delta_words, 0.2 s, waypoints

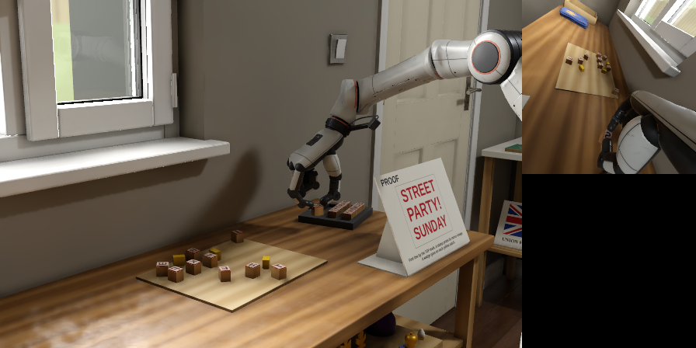R 140 403 1463, 9 100 0, -93 8 -35, 7, tips 25 46 155, 25 85 157, 9 64 89, -15 61 79, -31 60 72. Base. Camera 1218, 0 21 98, 100 -1 0

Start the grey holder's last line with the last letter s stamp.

R right 17 away 55 tipaway 1 cw 14 tipright 1 close 7t501513495i502488494m500500500r500500500l501500500 B500500500
